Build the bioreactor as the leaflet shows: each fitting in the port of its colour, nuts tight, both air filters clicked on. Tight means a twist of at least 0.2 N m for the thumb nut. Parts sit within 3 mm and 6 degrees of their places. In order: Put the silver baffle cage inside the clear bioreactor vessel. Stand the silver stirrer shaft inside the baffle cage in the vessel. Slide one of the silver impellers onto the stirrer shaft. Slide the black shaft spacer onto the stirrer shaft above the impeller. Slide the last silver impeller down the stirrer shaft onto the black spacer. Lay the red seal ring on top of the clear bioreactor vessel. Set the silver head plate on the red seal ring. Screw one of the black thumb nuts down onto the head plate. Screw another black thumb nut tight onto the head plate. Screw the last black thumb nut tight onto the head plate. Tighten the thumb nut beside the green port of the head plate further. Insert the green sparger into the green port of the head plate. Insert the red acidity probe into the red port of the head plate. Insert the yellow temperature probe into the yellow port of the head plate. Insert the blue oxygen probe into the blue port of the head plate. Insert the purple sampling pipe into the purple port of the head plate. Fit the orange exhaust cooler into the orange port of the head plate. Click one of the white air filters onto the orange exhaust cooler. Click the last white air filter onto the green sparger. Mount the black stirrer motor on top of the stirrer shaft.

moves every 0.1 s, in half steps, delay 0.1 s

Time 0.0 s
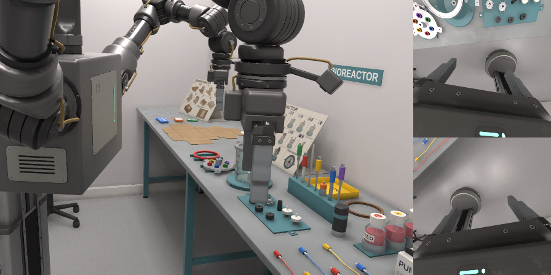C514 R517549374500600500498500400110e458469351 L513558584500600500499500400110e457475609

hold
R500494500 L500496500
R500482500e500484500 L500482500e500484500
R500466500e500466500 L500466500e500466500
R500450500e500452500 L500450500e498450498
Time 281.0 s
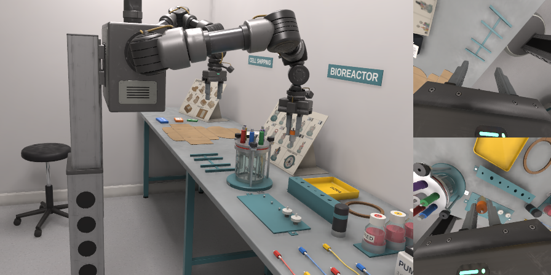C514 R580580596501600500584499446021e552492544 L511567696500600500423500436060e466478733

R420444606e463446584
R420452608e460458588
R422466606e460476590
R429490599
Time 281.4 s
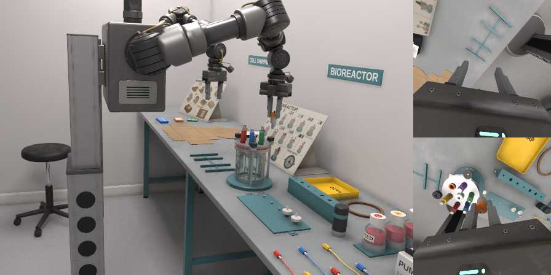C514 R565569617501600500584499446021e545481560 L511567696500600500423500436060e466478733

R439516582
R460546554
R479564530
R493562511
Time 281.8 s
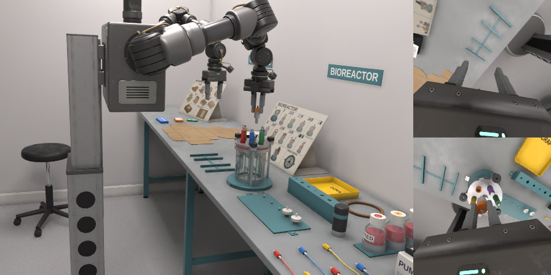C514 R552571633500600500584499446021e540484575 L511567697500600500423500436060e466478733

R498546502
R500532500
R498520500
R500510500
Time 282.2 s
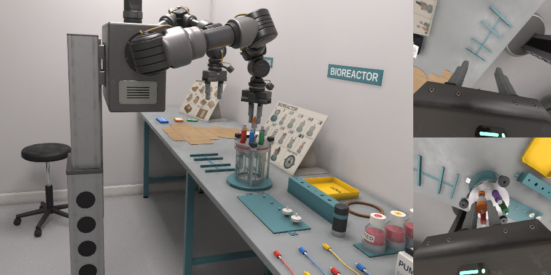C514 R552581635500600500584500446021e541491577 L511567696500600500423500436060e466478733

hold
hold
hold
hold
hold
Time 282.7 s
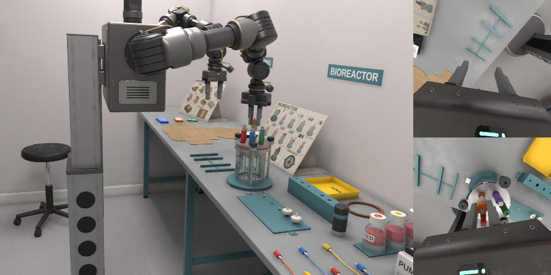C514 R552582635500600500584500446021e541492577 L511567696500600500423500436060e466478733

R498508500
R498518498
R498526498
R500526498
R500524500e499510506
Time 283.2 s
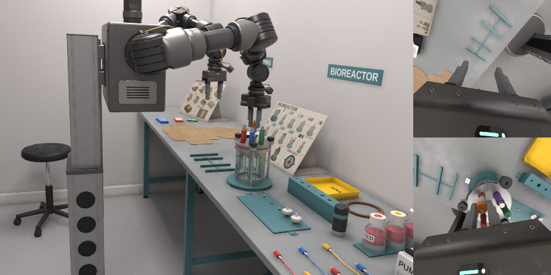C514 R551585635500600500584500446021e542494578 L511567696500600500423500436060e466478733

R500522500
R498514500
hold
hold
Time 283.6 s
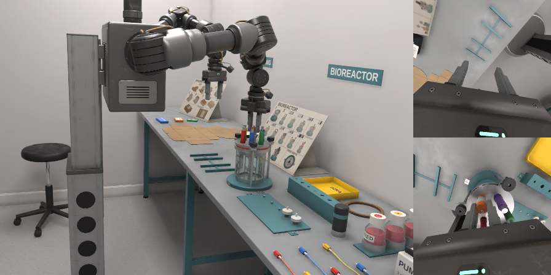C514 R551589635500600500584500446021e542496578 L511567696500600500423500436060e466478733

R500500498500500500510
hold
hold
hold
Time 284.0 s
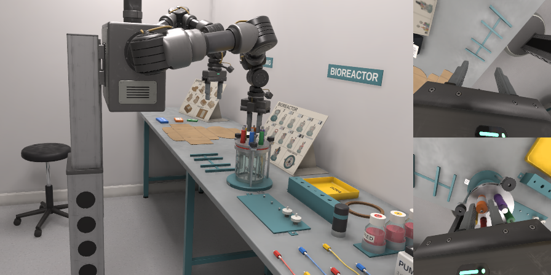C514 R551589635501600500584500446031e542496578 L511567696500600500423500436060e466478733

hold
hold
R500474500
R500446500
R501426492
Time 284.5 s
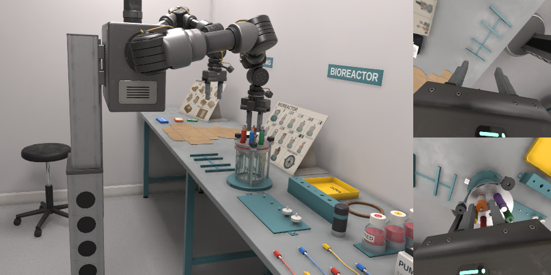C514 R552587635500600500584500446031e542495578 L511567696500600500423500436060e466478733

R502426478500498502503
R512448445
R522476414500496500500e527470418
R529510386500494500500e538488395
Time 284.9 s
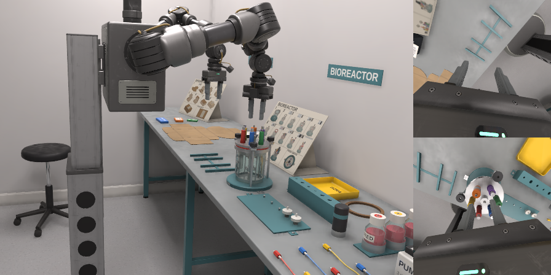C514 R553575628500600500584500446034e543486572 L511567697500600500423500436060e466478733

R530528371500492500504e539502386
R531544367500492502500e537518381
R528552370500492500500e529524386
R528558374500494500500
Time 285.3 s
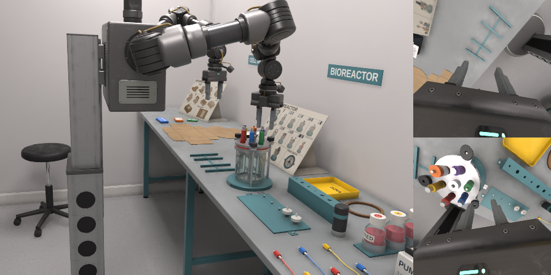C514 R559581604500600500587500451038e550486550 L511567696500600500423500436060e466478733

R528560376498494500504
R527566378498494500500
R527570380500492500500e504542406
R527576382500492500500e500544409
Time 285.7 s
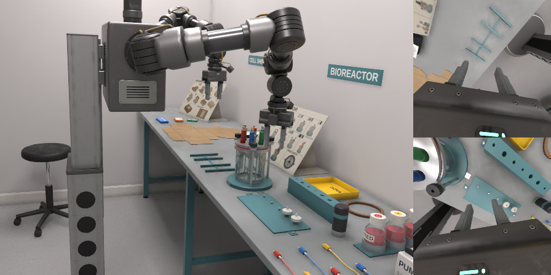C514 R564593580500600500589500455042e553493529 L511567696500600500423500436060e466478733

R527578386500494500504e495546415
R524584392500494500500e491564413
R523586398e488576422
R519582416500496500500e487578432
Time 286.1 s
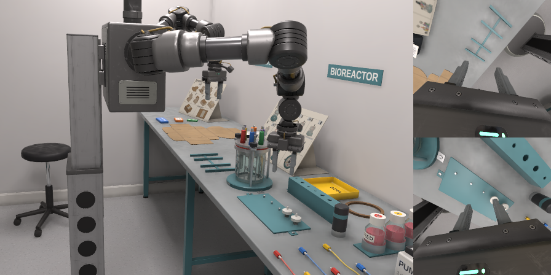C514 R569609558500600500591500459046e553503512 L511567696500600500423500436060e466478733

R515574435e489566455
R509560459
R504542478500498498500
R501528492
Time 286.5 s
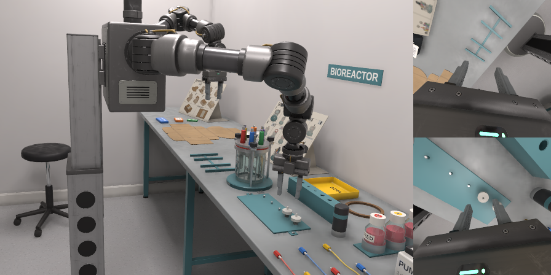C514 R572623546500600500592500460046e550516502 L511567696500600500423500436060e466478733

R500520496
hold
hold
hold
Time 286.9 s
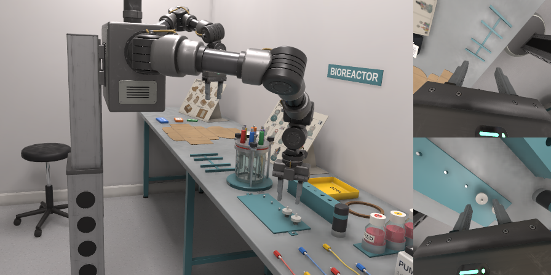C514 R572626545500600500592500461046e550519501 L511567696500600500423500436060e466478733

hold
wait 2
R500516500
R500532502
R498544502
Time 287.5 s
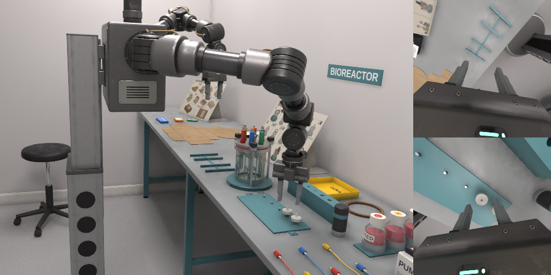C514 R572628545500600501592500461046e550519502 L511567696500600500423500436060e466478733

R500542502
R500534500
R500524500
hold
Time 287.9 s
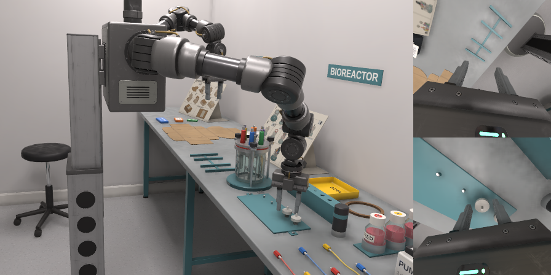C514 R572635545500600500592500461046e550525504 L511567696500600500423500436060e466478733

R498504500
R500500500
R500500500500500500472
hold
hold
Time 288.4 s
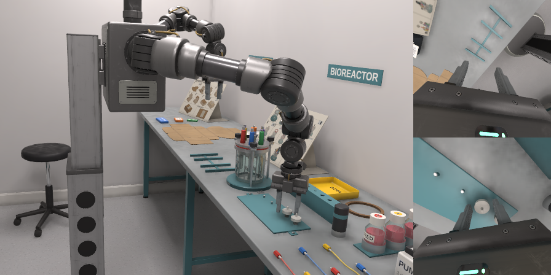C514 R572636545500600500592500461046e550526504 L511567696500600500423500436060e466478733

hold
hold
hold
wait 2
R500476500
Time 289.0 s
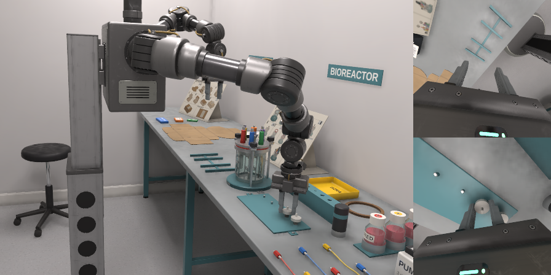C514 R572636545500600500592500461030e550526504 L511567696500600500423500436060e466478733

R500448502
R496414518e506440499
R490396535498498502500
R485388559498496502500
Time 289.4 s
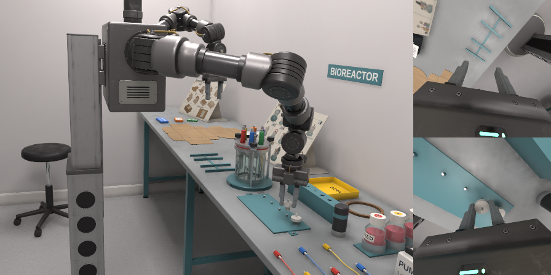C514 R572628546501600501592500461030e550520502 L511567696500600500423500436060e466478733

R482394576500496500500
R478404590500494500500
R477412598e512442570
R477416604500494502500
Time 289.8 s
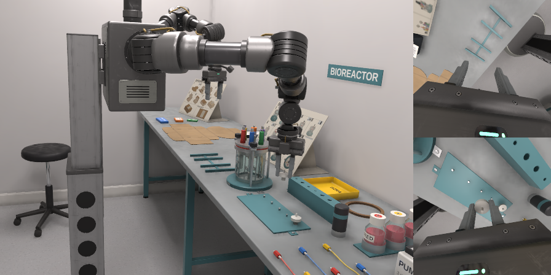C514 R568607560501600500593499464030e552508509 L511567696500600500423500436060e466478733

R476422606500494502500
R474426612500494502500
R474432612500494500500
R473434616500494500500e491452604
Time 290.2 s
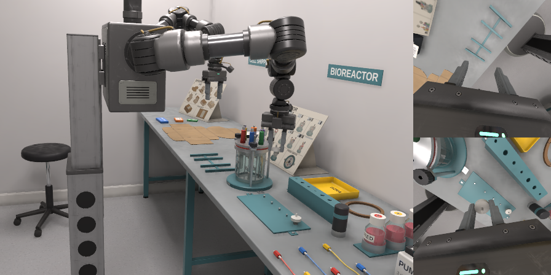C514 R564591581500600500594500467030e554498526 L511567696500600500423500436060e466478733

R473440616500492500500e480440610
R473444620500492500500e474444612
R473450622500492500500e467456613
R470458624500494500500
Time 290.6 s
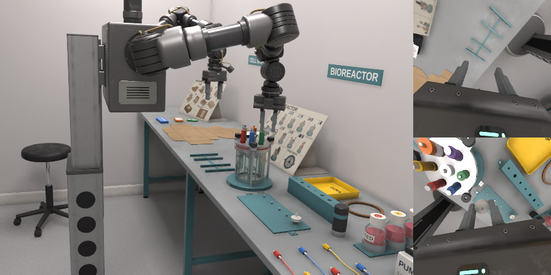C514 R559579603500600500596500472030e551488547 L511567696500600500423500436060e466478733

R473470618500494500500
R477486604502494500500
R481502582
R488516553502496498500
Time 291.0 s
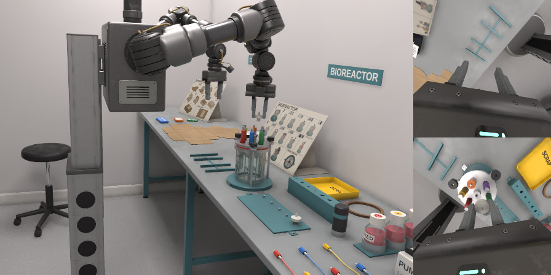C514 R553573627500600500597500476030e544484569 L511567696500600500423500436060e466478733

R493524531
R499524512
R500518504500500500500
R500508500
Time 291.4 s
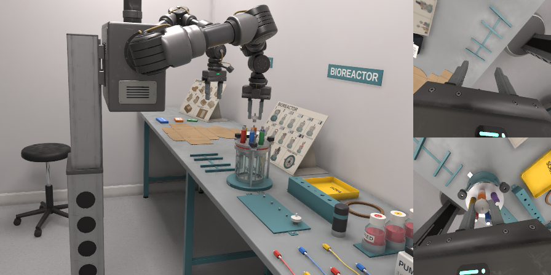C514 R552577635500600500598500478030e541488576 L511567696500600500423500436060e466478733

hold
hold
R500500500
hold
hold
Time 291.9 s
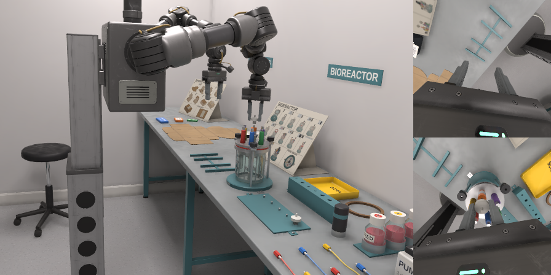C514 R552578635500600500597500478030e541489577 L511567696500600500423500436060e466478733

hold
R500502500
R500504502
R502508502
R500510502
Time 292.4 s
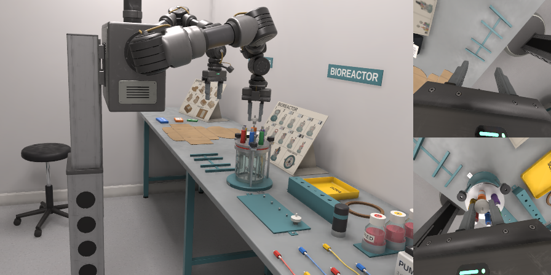C514 R552578635500600500597500478030e541489577 L511567696500600500423500436060e466478733

R500512500
R498514500
R500514500
R500518500
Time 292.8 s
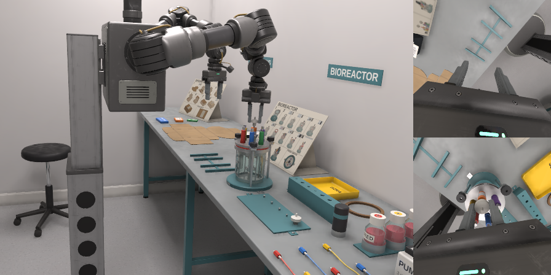C514 R552580635500600500597500478030e541491578 L511567696500600500423500436060e466478733

R502512500
R500514498
R500518498
R500524500
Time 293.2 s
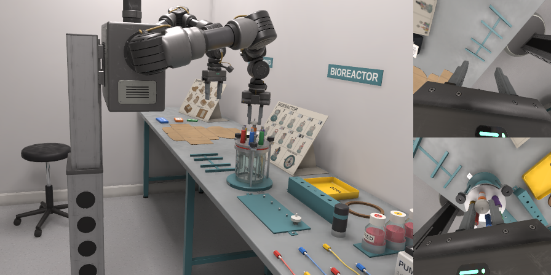C514 R552582635501600501597500478030e541492578 L510567696500600500423500436060e466478733

R502524500
hold
hold
hold
R502512500
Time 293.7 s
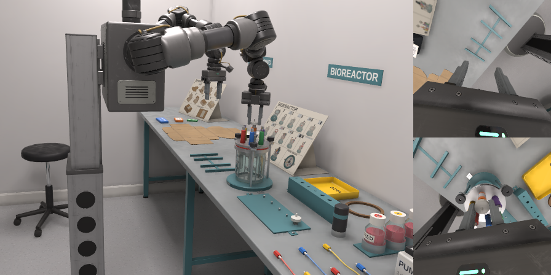C514 R552582635501600501597500478030e541492578 L510567696500600500423500436060e466478733

R502504500500500502511
R502502500
R500502500500500500500
hold
